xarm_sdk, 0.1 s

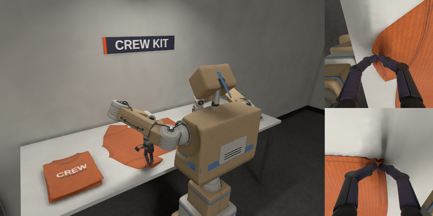R 419 -269 821, 0 0 -100, -100 1 0, 0, tips 0 -11 143, 0 6 142. L 301 234 839, 0 0 -100, 100 -1 0, 0, tips 0 7 146, 0 -9 147. Base. Camera -617 747 1633, 77 -51 -37, -55 -83 1
right.set_servo_cartesian([418.6, -269.4, 820.9, 179.9, 0.1, -90.4])
right.set_gripper_position(0)
right.move_thumb(0.0, -10.5, 143.4)
right.move_index(0.0, 5.8, 142.2)
left.set_servo_cartesian([301.5, 234.3, 839.4, 180.0, 0.0, 89.5])
left.set_gripper_position(0)
left.move_thumb(0.0, 6.8, 146.4)
left.move_index(0.0, -9.1, 146.5)
base.move(0.0, 0.0, 0.0)

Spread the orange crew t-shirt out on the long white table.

right.set_servo_cartesian([422.8, -270.0, 831.6, 179.8, 0.1, -90.4])
right.move_thumb(0.0, 11.5, 131.1)
right.move_index(0.0, -22.6, 124.2)
left.set_servo_cartesian([314.5, 233.8, 866.2, 180.1, 0.0, 90.0])
left.move_thumb(0.0, -22.2, 127.5)
left.move_index(0.0, 30.7, 118.9)
